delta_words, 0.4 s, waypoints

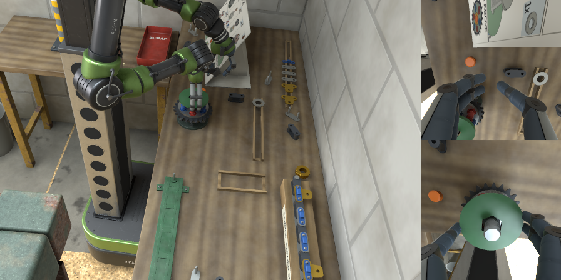R 17 963 1132, 1 100 -2, 12 -2 -99, 100, tips 0 -58 145, 12 59 147, -12 59 147. L 113 950 1269, 0 100 0, 99 0 -11, 19, tips 0 19 146, 12 -17 146, -12 -17 146. Base. Camera 1894, 6 72 69, 100 -8 0

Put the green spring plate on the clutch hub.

R down 9 tipaway 0 close 15t500525500i500480501m500480501 L right 0t500500500i500500500m500501500 B500500500
